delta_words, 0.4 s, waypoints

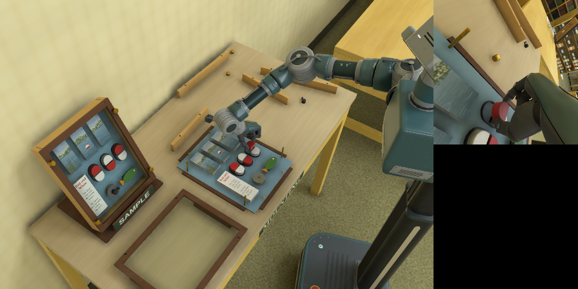R 131 1273 1050, 26 95 -19, 57 1 82, 17, tips 15 25 124, 15 70 125, 6 45 63, -10 43 56, -22 42 51. Base. Camera 1326, 0 77 63, 100 0 0

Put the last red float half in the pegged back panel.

R left 1 down 5 away 1 tipaway 1 close 15t501516496i502485496m500500500r500500500l501500500 B500500500
